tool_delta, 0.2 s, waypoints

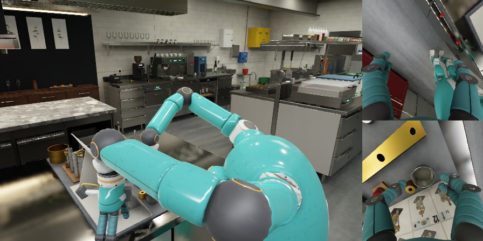R -125 582 889, 0 100 0, 19 0 -98, 67, tips 0 -43 145, 12 41 146, -12 41 146. L -155 436 471, -1 100 0, 9 0 100, 126, tips 0 75 145, 12 -74 147, -12 -74 147. Base. Camera 658, 0 30 95, 100 0 0

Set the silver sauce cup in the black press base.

R500500509500500500501t500500500i500500500m500500500 L500500500 B500500500
